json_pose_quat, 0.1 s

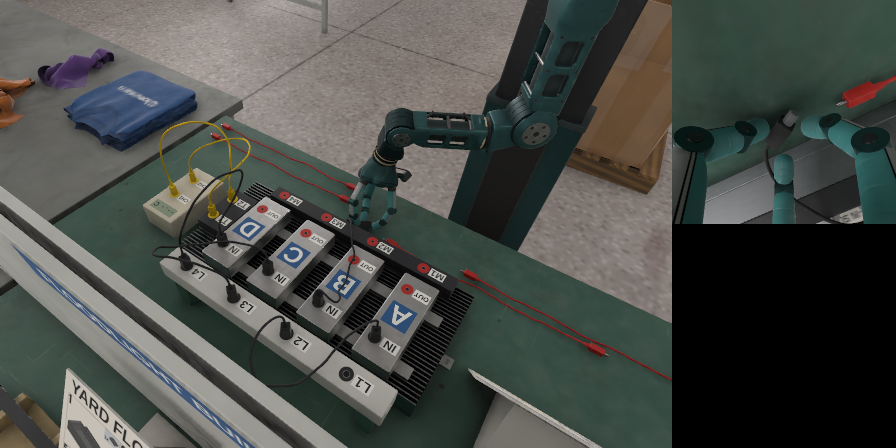R 293 -222 26, 54 10 -83, 66 56 50, 34, tips 0 -24 151, 23 13 153, -22 13 153. Base. Camera 911 99 769, -56 -37 -74, -57 82 3
{"arm": {"position": [0.293, -0.222, 0.026], "rotation": [0.228, 0.433, 0.854, 0.177], "gripper": 0.034, "thumb": [0.000, -0.024, 0.151], "index": [0.023, 0.013, 0.153], "middle": [-0.022, 0.013, 0.153]}, "base": [0.000, 0.000, 0.000]}

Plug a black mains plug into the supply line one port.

{"arm": {"position": [0.294, -0.221, 0.024], "rotation": [0.228, 0.434, 0.853, 0.178], "gripper": 0.026, "thumb": [0.000, -0.022, 0.152], "index": [0.018, 0.010, 0.153], "middle": [-0.018, 0.010, 0.153]}}
